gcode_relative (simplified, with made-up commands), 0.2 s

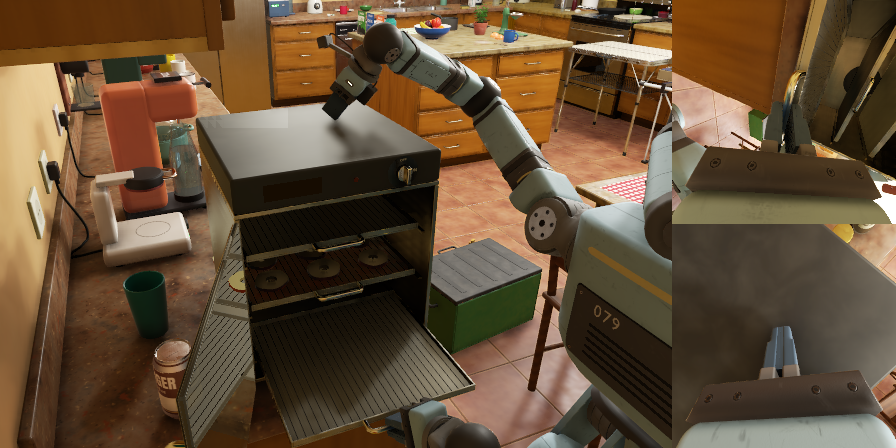R 421 -596 1489, 47 -38 -80, -64 -77 -1, 0. L 491 -115 1089, 20 -85 -48, 1 -49 87, 9. Camera 812 451 1798, -31 -83 -46, -93 36 -1

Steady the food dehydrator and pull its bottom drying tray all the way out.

T2 G91 G1 X0.1 Y-2.0 Z0.0 A0.1 B-0.2 C-0.1 S31.5
